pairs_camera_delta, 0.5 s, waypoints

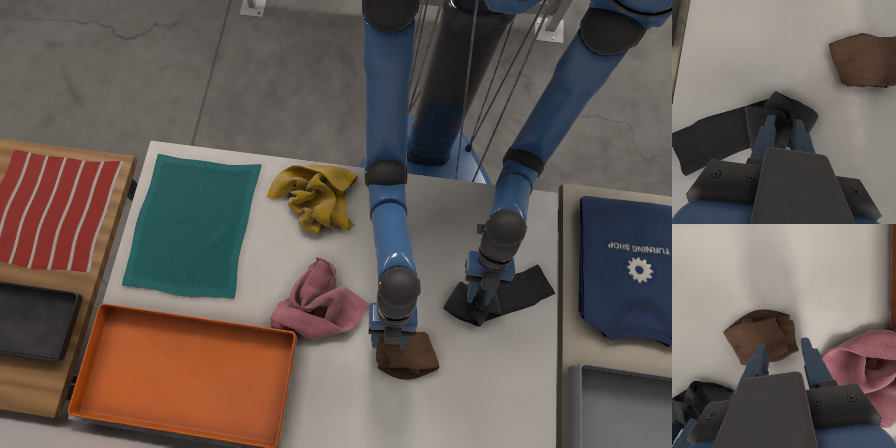R 114 254 1077, 0 62 78, -100 -5 3, 48. L 328 166 1131, -4 71 70, -99 -14 9, 26. Base. Camera 2039, -1 -32 -95

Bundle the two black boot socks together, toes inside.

R: position x=+1 y=+0 z=+0 rotation rx=-0.7 ry=-0.2 rz=+0.2 | L: position x=+4 y=-3 z=-13 rotation rx=-0.6 ry=-1.4 rz=+1.0
